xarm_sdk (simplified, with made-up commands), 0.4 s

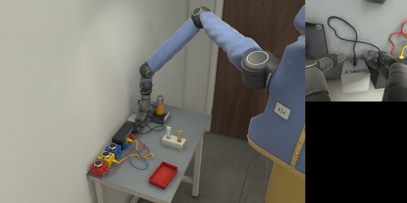R 221 -872 52, 11 6 -99, 89 44 13, 62, tips 0 -41 167, 15 40 169, -15 45 170. Base. Camera 1133 430 1243, -50 -67 -54, -79 61 -2
arm.set_servo_cartesian([221.4, -872.1, 52.2, 172.6, -0.5, 116.1])
arm.set_gripper_position(343)
arm.move_thumb(0.0, -41.2, 166.8)
arm.move_index(15.2, 40.3, 168.9)
arm.move_middle(-15.2, 45.3, 169.6)
base.move(0.0, 0.0, 0.0)

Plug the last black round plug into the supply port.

arm.set_servo_cartesian([225.3, -848.7, 107.2, 176.0, 0.4, 134.3])
arm.set_gripper_position(337)
arm.move_thumb(0.0, -42.3, 167.4)
arm.move_index(15.2, 41.2, 169.0)
arm.move_middle(-15.2, 41.8, 169.1)
base.move(-0.1, 0.0, 0.0)
